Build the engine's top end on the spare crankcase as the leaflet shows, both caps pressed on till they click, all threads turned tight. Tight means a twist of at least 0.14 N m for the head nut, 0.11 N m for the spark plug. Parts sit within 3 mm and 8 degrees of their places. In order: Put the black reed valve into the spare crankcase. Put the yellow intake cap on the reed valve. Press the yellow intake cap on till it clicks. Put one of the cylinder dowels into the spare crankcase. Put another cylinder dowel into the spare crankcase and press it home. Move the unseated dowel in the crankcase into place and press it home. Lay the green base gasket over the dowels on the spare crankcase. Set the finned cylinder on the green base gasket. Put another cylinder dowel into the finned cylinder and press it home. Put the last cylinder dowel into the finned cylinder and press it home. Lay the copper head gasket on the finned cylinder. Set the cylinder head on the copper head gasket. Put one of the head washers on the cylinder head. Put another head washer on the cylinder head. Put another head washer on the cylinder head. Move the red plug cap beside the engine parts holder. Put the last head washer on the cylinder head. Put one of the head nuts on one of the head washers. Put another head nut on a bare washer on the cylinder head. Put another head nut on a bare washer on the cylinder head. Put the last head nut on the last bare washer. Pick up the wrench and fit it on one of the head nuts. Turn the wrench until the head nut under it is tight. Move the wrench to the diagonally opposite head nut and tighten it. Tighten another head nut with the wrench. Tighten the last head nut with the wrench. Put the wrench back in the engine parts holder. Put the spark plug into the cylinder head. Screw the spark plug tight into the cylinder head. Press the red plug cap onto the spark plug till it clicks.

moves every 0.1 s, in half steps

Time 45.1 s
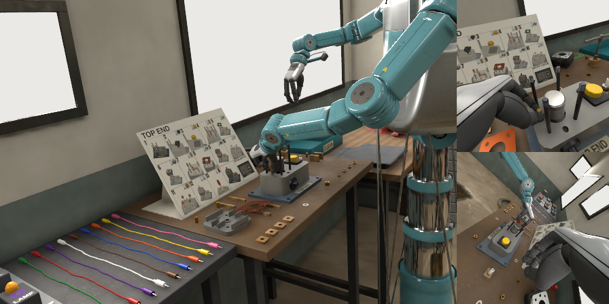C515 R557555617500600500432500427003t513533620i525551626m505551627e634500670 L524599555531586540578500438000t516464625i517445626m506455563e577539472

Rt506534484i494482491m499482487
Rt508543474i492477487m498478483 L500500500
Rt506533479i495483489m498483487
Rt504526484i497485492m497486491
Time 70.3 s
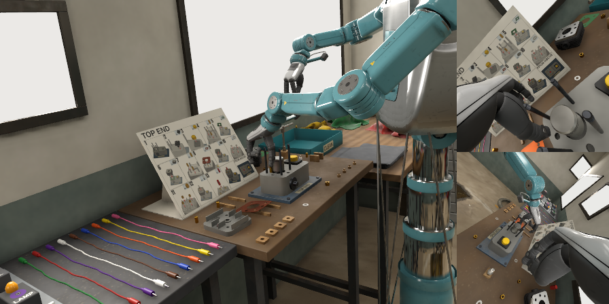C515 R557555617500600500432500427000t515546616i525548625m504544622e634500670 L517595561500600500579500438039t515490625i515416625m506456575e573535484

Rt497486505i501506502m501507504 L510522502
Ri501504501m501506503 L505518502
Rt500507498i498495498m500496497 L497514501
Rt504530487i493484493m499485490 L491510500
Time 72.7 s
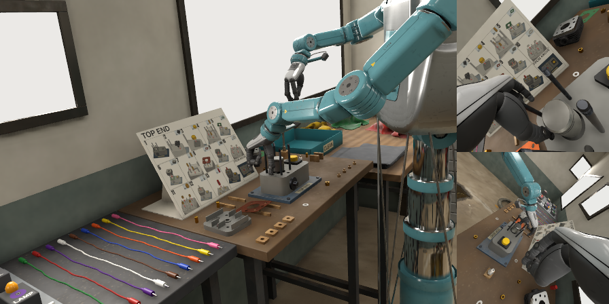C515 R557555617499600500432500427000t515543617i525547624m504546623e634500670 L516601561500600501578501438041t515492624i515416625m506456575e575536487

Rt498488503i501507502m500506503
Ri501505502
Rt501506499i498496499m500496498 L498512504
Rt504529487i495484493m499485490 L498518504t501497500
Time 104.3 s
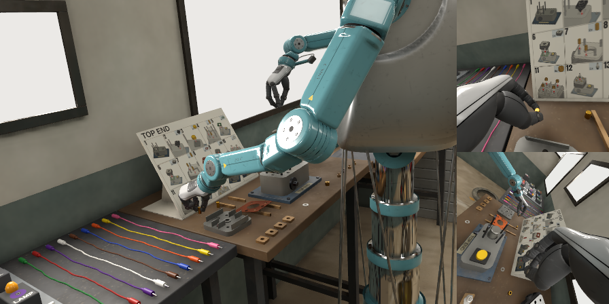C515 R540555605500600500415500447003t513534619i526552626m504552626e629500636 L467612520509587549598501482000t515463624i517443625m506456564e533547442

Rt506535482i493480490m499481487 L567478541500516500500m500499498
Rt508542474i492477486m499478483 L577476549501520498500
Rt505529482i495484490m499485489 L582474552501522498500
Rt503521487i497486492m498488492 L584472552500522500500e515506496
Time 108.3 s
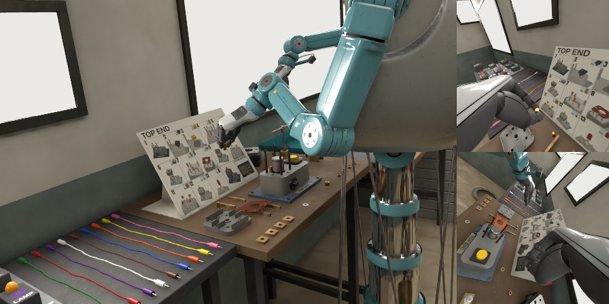C515 R540555605500600500415500447000t515544618i522545623m506547623e629500636 L489569536469586540583504555000t515463624i516443625m506455562e549554465

Rt503522486i498491495m496489492 L482484492500480500500
Rt502515490i500493497m497491495 L493494497500490500500
Rt501509494i503495499m496495498
Rt501502498i505500501m496499500 L500500500
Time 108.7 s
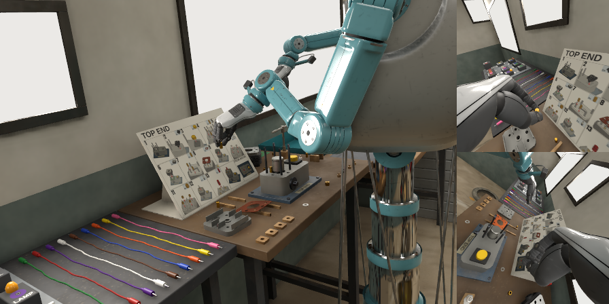C515 R540555605500600500415500447000t515544617i525546624m505547624e629500636 L487568535466586538579504561000t515463624i516443625m506455562e548553468

Rt498494501i501505502m497502502
Rt498487503i502507502m501506503 B499499500
Rt499489503i502506502m501505503 B496494503
Rt501504499i499498499m500497498 B491485509
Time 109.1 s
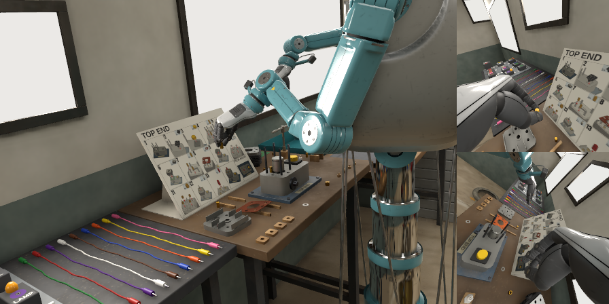C515 R541555605500600500416500446003t513533619i526551626m504552626e629500637 L488568535466586538579504561000t515463624i516443625m506455562e549553469

Rt504528489i495487494m499485491 B485474515
Rt508542475i492477487m498477483 B479465520
Rt507535477 B475457524
Rt504529482i496488492m495485489 B472451527
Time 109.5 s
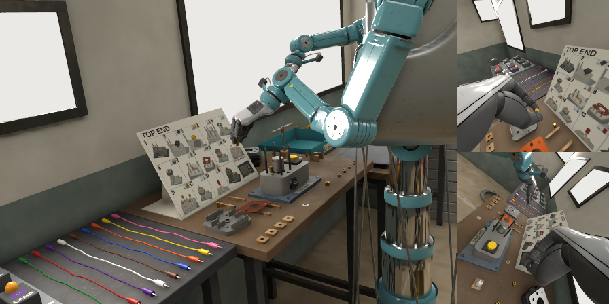C515 R550555613500600500419500441000t514544618i522544623m507547623e635500648 L502568540464586536575504566000t515463624i516443625m506455562e565553475

Rt503522487i498491495m496489493 B469447529
Rt502516491i500493497m497491495 B468445531
Rt501509494i503495499m496495498 B468444532
Rt501502498i505499501m496499500 Lt502489497 B469445531
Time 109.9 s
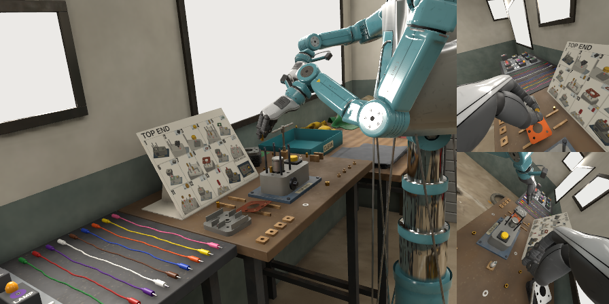C515 R562555625500600500425500434000t514544617i524546624m505548624e643500668 L522568547461586532568504573000t515463624i516443625m506455562e590553489

Rt499494501i502505502m497502502 B470449528
Rt499488503i502507502m501505503 B474455525
B478462521
Rt501504499i499499500m500497498 B483471517
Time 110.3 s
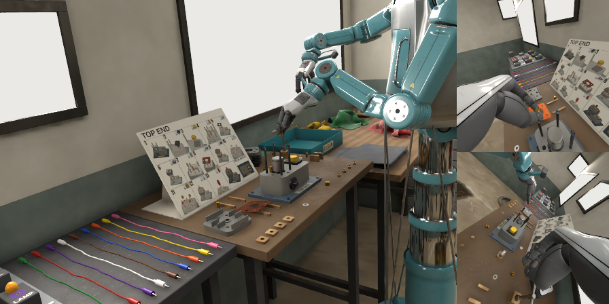C515 R571555635499600500430500428002t513533620i525549625m505552627e649500685 L536568555458586529563505578000t516463625i516443625m506455562e609553503

Rt504527488i496488494m499485490 B488480512
Rt507542475i493480488m498477483 B494490506
hold
Rt504528482i495490494m496486490
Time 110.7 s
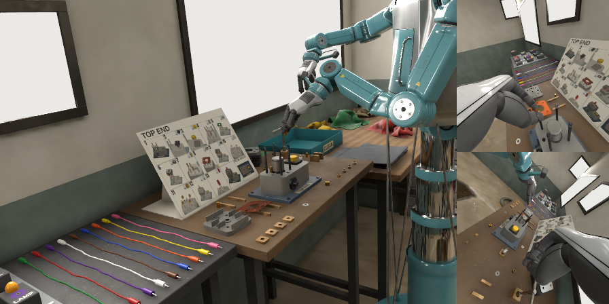C515 R572555637500600500431500427000t515544618i522545623m506547623e650500690 L539568556458586528562504579000t516463625i516443625m506455562e615553507

Rt503522487i498491495m497489493
Rt502515491i500493497m498491495
Rt501509495i503495499m497496499
Rt500502498i505499501m496499501
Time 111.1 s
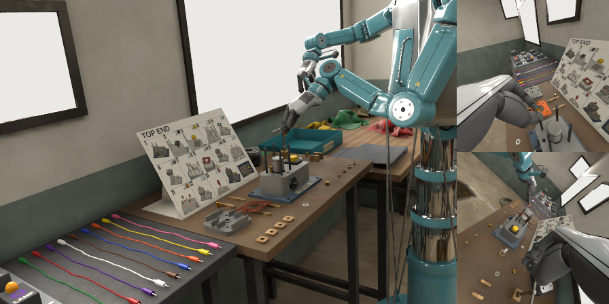C515 R572555637500600500431500427000t515544617i525546624m505547624e650500690 L539568556458586528562504579000t516463625i516443625m506455562e615553506

Rt498494501i501505502m497503502
Rt498487503i501507502m500506503
Rt499489503m501505503
Rt501504499i499498499m500497498
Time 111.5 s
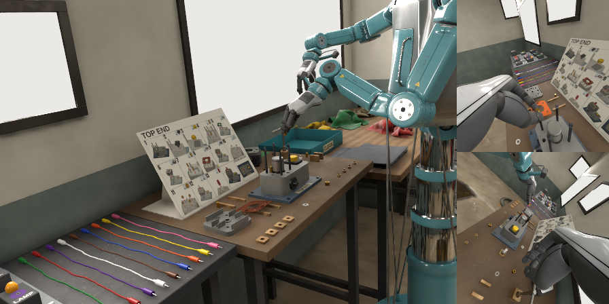C515 R572555637500600500431500427002t513534620i525550626m504552627e650500690 L539568556458586528562504579000t516463625i516443625m506455562e615553507

Rt504528488i496487494m499485490 L500504500
Rt508543475i493479488m498477483 L500516500
Ri494485490 L500532500
Rt505529482i496491494m495485490 L501550498
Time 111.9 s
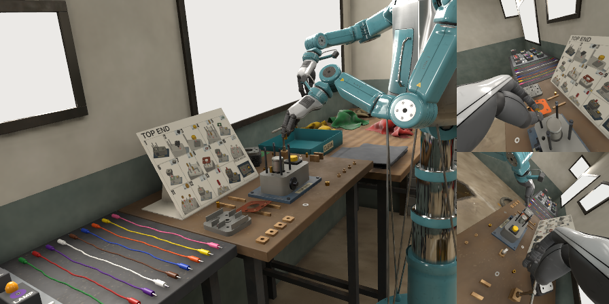C515 R572555637500600500431500427000t513544618i522543623m507548623e650500690 L539573556458586528562504579000t516463625i516443625m506455562e616553506

Rt504522486i498492495m496488492 L501564498
Rt503515491i500494498m497491495 L503578499
Rt503508494i503496499m496494497 L502584501e512504492
Rt502501498i505500500m496498499 L502578501e507502494
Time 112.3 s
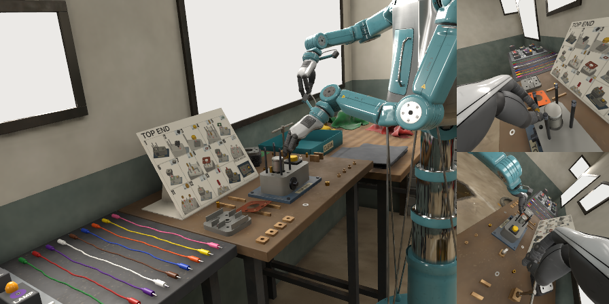C515 R572555637500600500431500427000t513544617i524544624m506549624e650500690 L539589556458586528562504579000t516463625i516443625m506455562e619554505

Rt500494501i502506502m496502502 L500564500e505502498
Rt499488503i503509503m500504503 L501546498
L500530500
Rt502513495i497493497m500492495 L500516500
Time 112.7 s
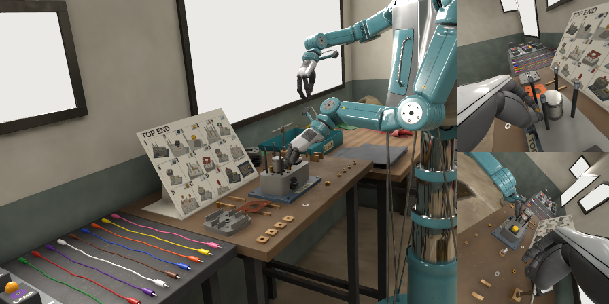C515 R572555637500600500431500427003t513535619i527552626m504552627e650500690 L539598556458586528562504579000t516463625i516443625m506455562e620555505

Rt506535482i493481490m499481486
Rt508541475i491477487m499478483
Rt505529482i496483490m499483488
Rt503522486i498485492m498487492
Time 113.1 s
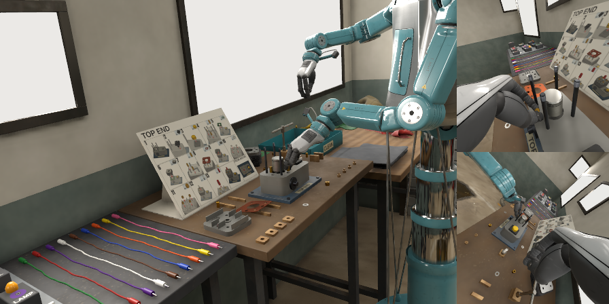C515 R572555637500600500431500427000t515547617i522548624m506546622e650500690 L539598556458586528562504579000t516463625i516443625m506455562e620555505

Rt502516490i499489495m498491495 L500500500499500502500
Rt500509494i501492498m498494497 L501504498499500506500
Rt498503497i500497499m497497499 L501504498499500506500
Rt497495500i499503501m498501501 L501502498498500504500t500489496
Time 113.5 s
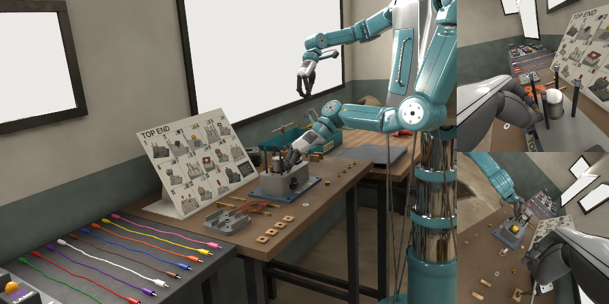C515 R572555637500600500431500427000t515546616i525546624m503545623e650500690 L539599556455585528561507579000t516463625i516443625m506455562e621555505

Rt498487503i501506502m502505503
Rt498486504i501506502m502506503
Ri500503501m501505503
Rt500508498i498494498m500496497
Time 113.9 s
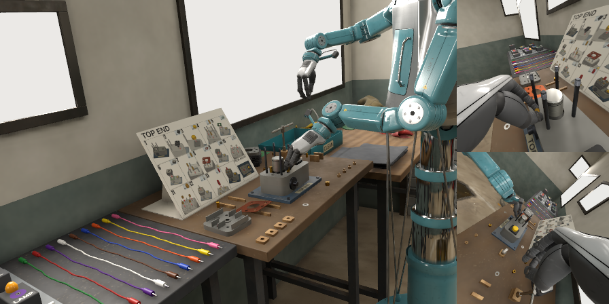C515 R572555637500600500431500427004t513533619i526552626m505551626e650500690 L539599556455585527561507579000t515463624i516443625m506455562e621555505

Rt504530487i494483492m498485490 L498504499
Rt508544474i492476486m498477483 L498506499
Rt506533480i496482489m497482488 L498508499
Rt505526485i500485492m496486491 L500508500
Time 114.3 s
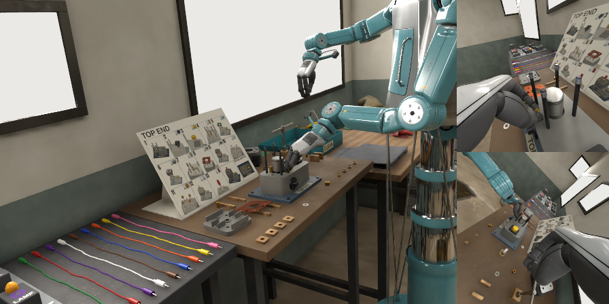C515 R572555637500600500431500427000t514544618i521545623m506547623e650500690 L539600556455585527561507579000t515463624i516443625m506455562e621555505

Rt504519489i499490495m497489494
Rt502512493i500494498m497493496
Rt501506496i503497499m496496498
Rt500498499i505500500m498500500
